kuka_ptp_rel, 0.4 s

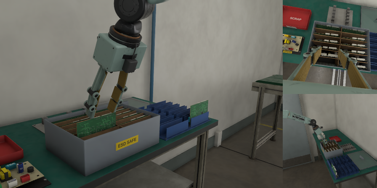R joints -18 51 69 -12 37 25, 1086 299 921, 41 1 -91, 2 -100 0, 74. Torso joints 24. Base. Camera 464 761 1160, 68 -70 -24, -71 -70 2

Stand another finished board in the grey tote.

PTP_REL {A1 0.11, A2 1.15, A3 2.86, A4 -0.95, A5 -5.68, A6 -0.09}
GRIP(66.3)
